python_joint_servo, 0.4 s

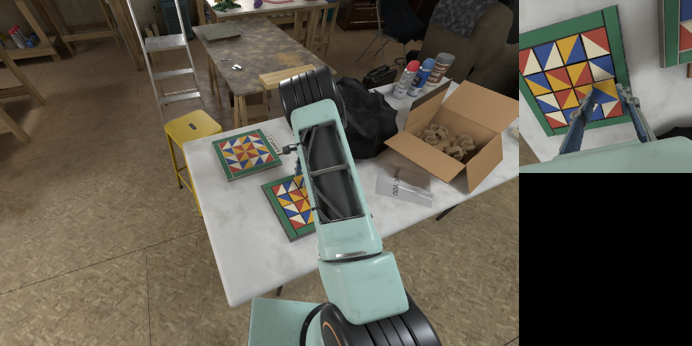R joints -18 64 -24 80 32 44 42, 605 21 59, -2 0 -100, 87 49 -1, 47. Torso joints 407. Base. Camera -3 141 798, 64 6 -77, 9 -100 0
arm.servo_j([-0.306, 1.110, -0.426, 1.395, 0.559, 0.773, 0.735])
arm.gripper.move(0.047)
torso.move(0.407)
base.move(0.000, 0.000, 0.000)

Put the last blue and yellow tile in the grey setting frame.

arm.servo_j([-0.304, 1.120, -0.429, 1.393, 0.568, 0.753, 0.750])
arm.gripper.move(0.044)
